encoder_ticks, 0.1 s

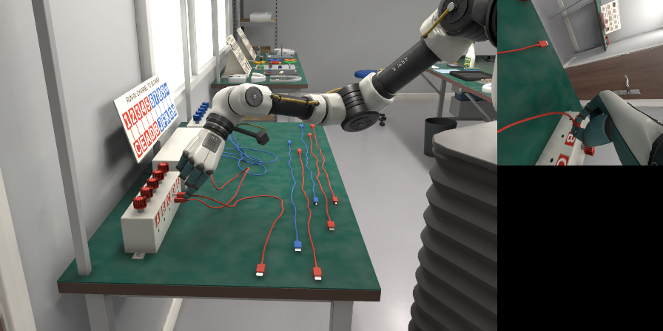R joints 12 45 94 65 -60 -73, 529 -429 112, 48 -26 -84, 46 89 -1, 0, tips 16 36 124, 16 58 126, 7 45 62, -10 43 56, -22 42 51. Torso joints 387. Base. Camera 809 438 507, -41 -84 -35, -89 45 -1
2184,2556,3122,2784,1360,1213,0,16,36,124,16,58,126,7,45,62,-10,43,56,-22,42,51,387,0,0,2048

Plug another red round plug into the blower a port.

2181,2560,3122,2789,1363,1212,0,17,48,121,18,47,122,7,45,62,-10,43,56,-22,41,51,387,17,28,2048
